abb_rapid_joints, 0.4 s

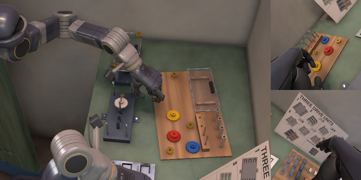R joints 43 84 -38 101 59 -115 34, 492 -240 305, 0 0 -100, 100 0 0, 96, tips 15 -12 123, 21 106 124, 4 106 125, -13 107 122, -28 104 102. L joints 63 63 -76 109 55 -72 19, 505 211 99, 6 -2 -100, -94 34 -6, 13, tips 18 -27 106, 18 -67 108, 6 -43 74, -10 -40 66, -22 -39 59. Torso joints 545. Base. Camera 523 -634 1166, -5 64 -77, 100 9 1
T_ROB_R: MoveAbsJ [42.6,83.6,-37.9,100.6,59.5,-115.4,34.4], vmax, fine, tool0;
T_ROB_R: g_MoveTo 96.0;
T_ROB_R: Set_thumb [14.9,-12.0,123.1];
T_ROB_R: Set_index [21.1,105.6,124.2];
T_ROB_R: Set_middle [3.9,106.3,125.3];
T_ROB_R: Set_ring [-12.5,106.7,121.6];
T_ROB_R: Set_little [-28.2,104.4,102.2];
T_ROB_L: MoveAbsJ [63.2,63.3,-75.9,109.3,55.2,-72.0,18.5], vmax, fine, tool0;
T_ROB_L: g_MoveTo 13.1;
T_ROB_L: Set_thumb [17.8,-26.9,106.5];
T_ROB_L: Set_index [17.7,-66.6,107.8];
T_ROB_L: Set_middle [6.5,-43.5,74.2];
T_ROB_L: Set_ring [-9.8,-40.4,66.0];
T_ROB_L: Set_little [-21.7,-39.0,59.3];
Set_torso [545.3];
Set_base [0.0,0.0,0.0];

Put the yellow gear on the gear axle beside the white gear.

T_ROB_R: MoveAbsJ [42.6,83.6,-37.8,100.7,59.6,-115.5,34.4], vmax, fine, tool0;
T_ROB_L: MoveAbsJ [51.9,64.3,-75.3,88.0,55.3,-64.3,12.4], vmax, fine, tool0;
T_ROB_L: g_MoveTo 13.3;
T_ROB_L: Set_thumb [17.7,-26.7,106.5];
T_ROB_L: Set_index [17.8,-66.7,107.7];
T_ROB_L: Set_middle [6.4,-43.5,73.8];
T_ROB_L: Set_ring [-9.8,-40.4,65.7];
T_ROB_L: Set_little [-21.5,-38.9,59.3];
Set_base [0.0,-0.1,0.0];
